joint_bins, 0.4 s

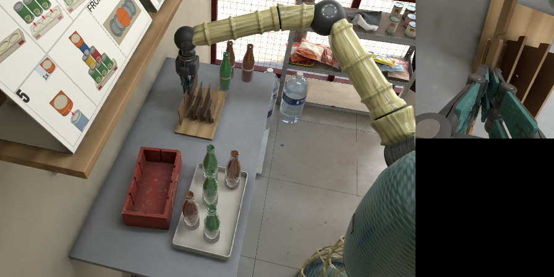R joints 127 39 41 76 -56 -76 106, 875 -402 140, 0 1 -100, -100 -6 0, 3. Torso joints 527. Camera 468 631 1167, 19 -60 -77, -95 -30 0

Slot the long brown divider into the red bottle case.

135 116 135 130 135 119 138 0 129
